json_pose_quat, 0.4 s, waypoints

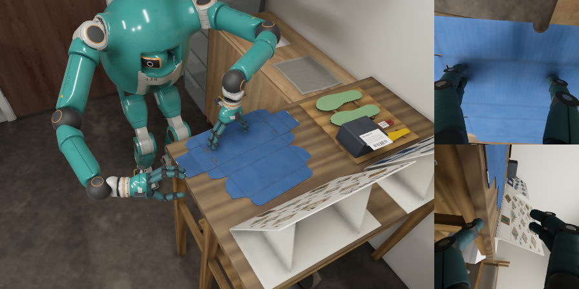R 703 -177 897, 38 92 -3, -13 9 99, 75, tips 0 -47 145, 12 45 147, -12 45 147. L 583 71 877, 7 0 -100, -8 100 -1, 126, tips 0 76 145, 12 -75 146, -12 -74 147. Base. Camera 1222 -403 1716, -56 37 -74, 49 87 7
{"right": {"position": [0.703, -0.177, 0.897], "rotation": [0.187, 0.083, 0.715, 0.669], "gripper": 0.075, "thumb": [0.000, -0.047, 0.145], "index": [0.012, 0.045, 0.147], "middle": [-0.012, 0.045, 0.147]}, "left": {"position": [0.583, 0.071, 0.877], "rotation": [0.036, -0.042, 0.998, -0.002], "gripper": 0.126, "thumb": [0.000, 0.076, 0.145], "index": [0.012, -0.075, 0.146], "middle": [-0.012, -0.074, 0.147]}, "base": [0.000, 0.000, 0.000]}

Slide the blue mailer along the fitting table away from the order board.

{"right": {"position": [0.710, -0.159, 0.893], "rotation": [0.188, 0.084, 0.715, 0.668], "thumb": [0.000, -0.047, 0.146], "index": [0.012, 0.046, 0.147], "middle": [-0.012, 0.046, 0.147]}, "left": {"position": [0.565, 0.014, 0.872], "rotation": [0.035, -0.022, 0.999, -0.002], "gripper": 0.118, "thumb": [0.000, 0.071, 0.147], "index": [0.012, -0.073, 0.147]}}
